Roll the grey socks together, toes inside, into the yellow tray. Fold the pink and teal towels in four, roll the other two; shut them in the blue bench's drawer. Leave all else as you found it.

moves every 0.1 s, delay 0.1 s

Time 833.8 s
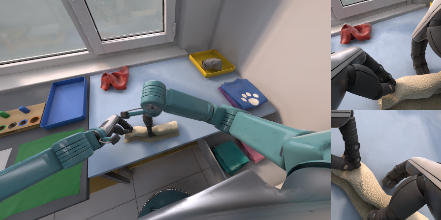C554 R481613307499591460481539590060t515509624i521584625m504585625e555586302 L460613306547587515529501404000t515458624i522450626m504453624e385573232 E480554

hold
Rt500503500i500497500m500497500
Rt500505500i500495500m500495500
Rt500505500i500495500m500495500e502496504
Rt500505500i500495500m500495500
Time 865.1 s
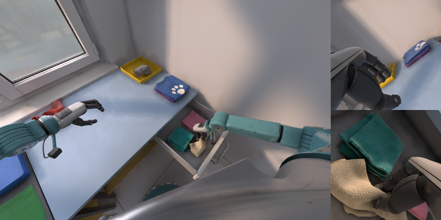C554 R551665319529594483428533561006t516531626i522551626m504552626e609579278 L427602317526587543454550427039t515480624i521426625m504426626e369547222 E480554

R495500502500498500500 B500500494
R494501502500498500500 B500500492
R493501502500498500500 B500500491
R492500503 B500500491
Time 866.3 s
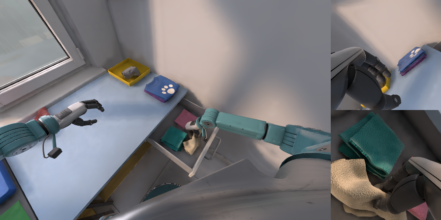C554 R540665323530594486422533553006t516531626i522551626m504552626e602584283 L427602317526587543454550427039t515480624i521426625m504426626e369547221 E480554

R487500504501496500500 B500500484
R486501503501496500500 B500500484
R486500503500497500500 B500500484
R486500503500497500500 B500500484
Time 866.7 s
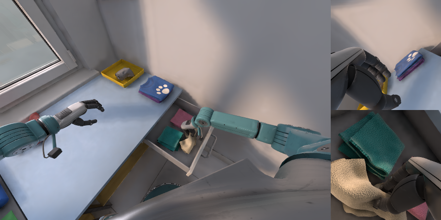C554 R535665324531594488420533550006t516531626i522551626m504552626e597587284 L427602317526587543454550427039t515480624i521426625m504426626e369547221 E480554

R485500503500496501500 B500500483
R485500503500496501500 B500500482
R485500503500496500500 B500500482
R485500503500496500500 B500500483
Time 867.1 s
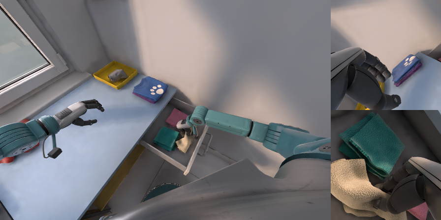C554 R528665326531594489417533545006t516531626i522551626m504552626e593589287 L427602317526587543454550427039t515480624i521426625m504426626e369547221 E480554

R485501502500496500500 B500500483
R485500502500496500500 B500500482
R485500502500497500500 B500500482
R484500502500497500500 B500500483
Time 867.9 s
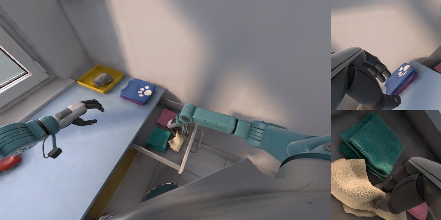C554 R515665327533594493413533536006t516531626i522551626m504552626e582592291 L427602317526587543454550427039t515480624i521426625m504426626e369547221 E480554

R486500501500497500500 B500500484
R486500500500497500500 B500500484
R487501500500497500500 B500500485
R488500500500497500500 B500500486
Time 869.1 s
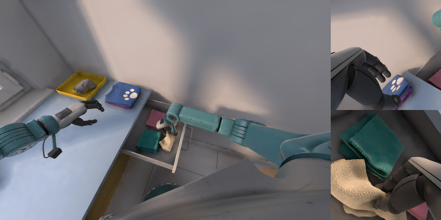C554 R501665328533594497409533524006t516531626i522551626m504552626e569594294 L427602317526587543454550427039t515480624i521426625m504426626e369547221 E480554

R493500500 B500500492
R494500500500499500500 B500500493
R495500500500499500500 B500500495
R496500500500499500500 B500500496
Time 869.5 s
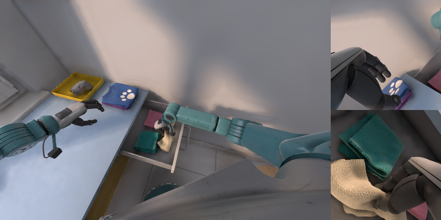C554 R498665328533594497408533523006t516531626i522551626m504552626e567594294 L427602317526587543454550427039t515480624i521426625m504426626e369547222 E480554

R497500499500499500500 B500500496
R498501499
B500500499
R499500500 B500500499
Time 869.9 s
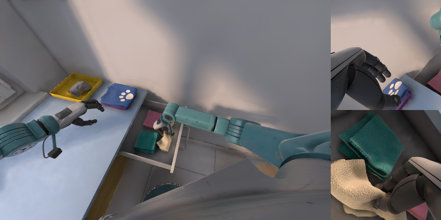C554 R497665327533594497408533522006t516531626i522551626m504552626e566594295 L427602317526587543454550427039t515480624i521426625m504426626e369547222 E480554

R497500500500499500500 B500500497
R494500499500498500500 B500500493
R490500499500497501500 B500500489
R488500499500497501500 B500500486
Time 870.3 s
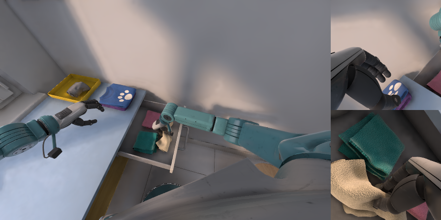C554 R495665327533594498408533520006t516531626i522551626m504552626e564594295 L427602317526586543454550427039t515480624i521426625m504426626e369547221 E480554

R486500498500497500500 B500500484
R483500498500496500500 B500500481
R483500498500496500500 B500500480
R483500497500496500500 B500500480
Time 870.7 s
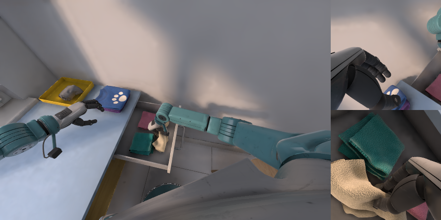C554 R489665327533594500407533515006t516531626i522551626m504552626e558594296 L427602317526587543454550427039t515480624i521426625m504426626e369547221 E480554

R484500497500496500500 B500500481
R485500497500496500500 B500500482
R487500497500496500500 B500500485
R490500498 B500500488
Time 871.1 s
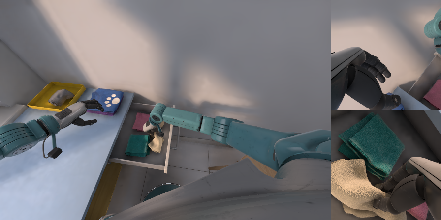C554 R482665325534594502406533510006t516531626i522551626m504552626e552594296 L427602317526587543454550427039t515480624i521426625m504426626e369547221 E480554

R493500498500499501500 B500500492
hold
R499500499500499500500
R499500500
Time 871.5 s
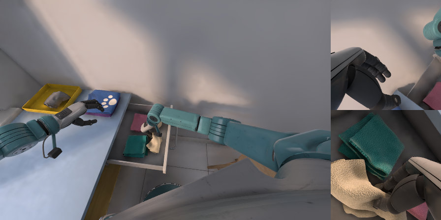C554 R480665325533594502406533508006t516531626i522551626m504552626e550594296 L427602317526587543454550427039t515480624i521426625m504426626e369547222 E480554

hold
hold
R500498500 L504501499498497500500t500501500i500499500m500499500
R500496501499500500500 L508502498496493499500t500507500i500493500m500493500
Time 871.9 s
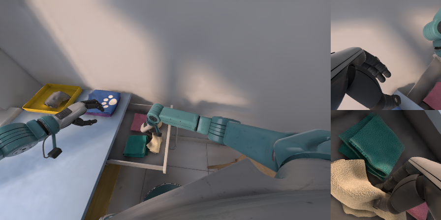C554 R480665325533594503406533508006t516531626i522551626m504552626e550594296 L427602317526587543454550426039t515480624i521426625m504426626e369547222 E480554

R501494502497501501500 L511504496494489499500t500508500i500492500m500492500
R501493502497501501500 L512504496493486499500
R501492502497501501500 L514504496493484498500
R500492502497501500500 L514504496492484498500
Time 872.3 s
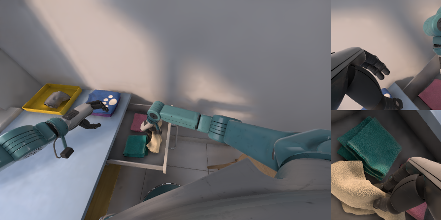C554 R480662325532595499406532507006t516531626i522551626m504552626e550593297 L432604315521590538469543415054t515488624i521418625m504418626e372557219 E480554

R500492502496501500500 L514505495492484498500
R500492502496501501500 L515505495492484498500
R501492503497501501500 L515505496492484498500
R501492502497501501500 L515504496492484499500
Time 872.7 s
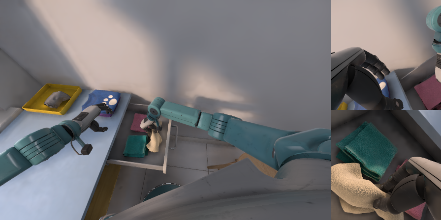C554 R480659326531595494405532507006t516531626i522551626m504552626e550592298 L438606313516594532491533406055t515488624i521418625m504418626e376567222 E480554

R500492502497501501500 L515505495493484498500
R500491502497501501500 L514506495494484496500
R500491503496501501500 L514506495494483495500
R500492503496501501500 L514506496495483495500
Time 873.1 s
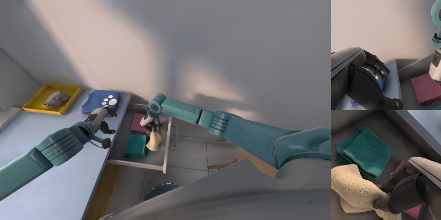C554 R480655327530595489405531507006t516531626i522551626m504552626e551591300 L444609311514596526515523404055t515488624i521418625m504418626e383576228 E480554

R500492503497501501500 L514507496495484495500
R500492503497501501500 L514507495495484495500
R500492504496501500500 L514507495495484495500
R500493504496501500500 L514506496496484495500
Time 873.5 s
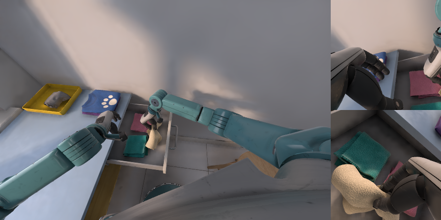C554 R480652328529594484405530507006t516531626i522551626m504552626e551590301 L450611309516596522540514409055t515488624i521418625m504418626e392584234 E480554

R500492504496501501500 L514506496496484494500
R500492503496500501500 L515506495495483494500
R500492504497500501500 L515507496495483495500
R500493504497501501500 L514507497496484495500
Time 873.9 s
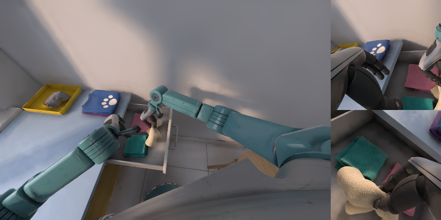C554 R480649329528594478405530506006t516531626i522551626m504552626e549588303 L456614307519596520562504421055t515488624i521418625m504418626e403591238 E480554

R500493504497501501500 L513509498498484494500e524510506
R500492504496501501500 L514509499499483494500
R500492505496501501500 L514510500500483495500
R500492504497501501500 L514509500500483495500
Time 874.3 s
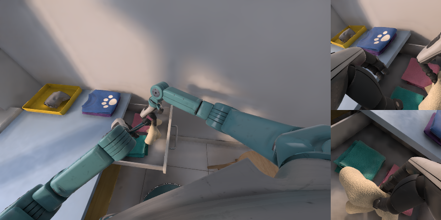C554 R480645331526593473404528506006t516531626i522551626m504552626e549587304 L462617306522595522579496439055t515488624i521418625m504418626e414596241 E480554

R500493503497501501500 L514510500500483494500
R499493504497501501500 L513509501500483494500
R499492504497500501500 L514510500500483495500
R500492504497500501500 L514510500500483494500e531508495
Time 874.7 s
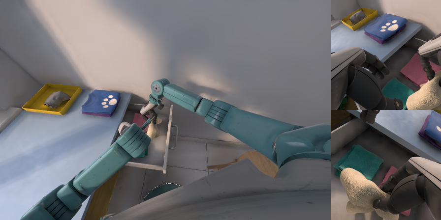C554 R480642332524592469404527506006t516531626i522551626m504552626e548585305 L468621307523593528591489460055t515488624i521418625m504418626e426600241 E480554

R500493504497501501500 L514510500500483494500e536510489
R500493504498501501500 L513509500500484495500e536508489
R499494503498500501500 L511508500500487496500e528505492
R500495502 L508506500500491497500e518502496
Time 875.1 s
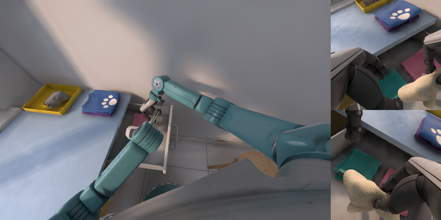C554 R480639334523591466404526506006t516531626i522551626m504552626e547583307 L474625307524591533597481483055t515488624i521418625m504418626e440604238 E480554

L504503500500495498500
hold
R500500500
hold
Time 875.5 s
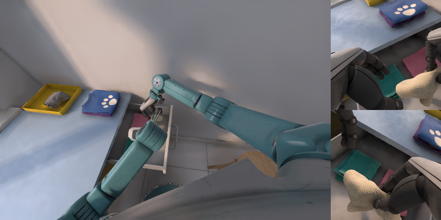C554 R479638334523591465404526505006t516531626i522551626m504552626e546583307 L475626307524591535597479489055t515488624i521418625m504418626e445604236 E480554

hold
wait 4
L500503501500501500500
L499507503501503500500e491499502
L498511504500505500500e485498504
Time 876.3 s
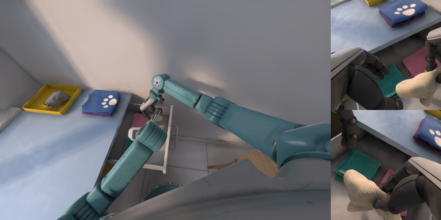C554 R479638334523591465404526505006t516531626i522551626m504552626e546583307 L475627307524591535597479489055t515488624i521418625m504418626e445604236 E480554

L498514505500506500500e485499502
L498515505500507500500
L498515505500507500500
L499515505500505500500
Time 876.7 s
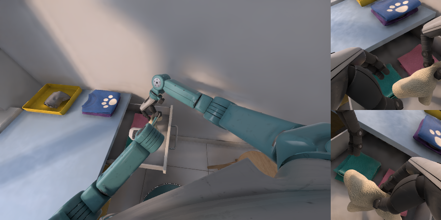C554 R479638334523591465404526505006t516531626i522551626m504552626e546583307 L474632309526591533596479481055t515488624i521418625m504418626e439604237 E480554

L500515505
L501515505500501500500
L502515506
L502515506
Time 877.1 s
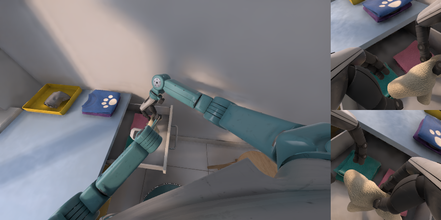C554 R479638334523591465404526505006t516531626i522551626m504552626e546583307 L474639311528591531595479476055t515488624i521418625m504418626e438604236 E480554

L502514505
L502512504
L502509503
hold
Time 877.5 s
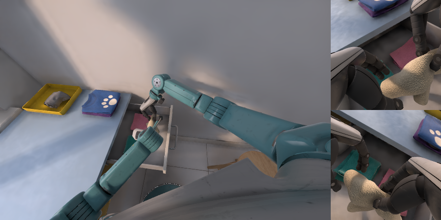C554 R480638334523591465404526505006t516531626i522551626m504552626e546583307 L475645314528591531595479476055t515488624i521418625m504418626e440604237 E480554

L500501500
hold
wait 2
L500500501t500496500i500503500m500503500
L501500503t500494500i500505500m500505500
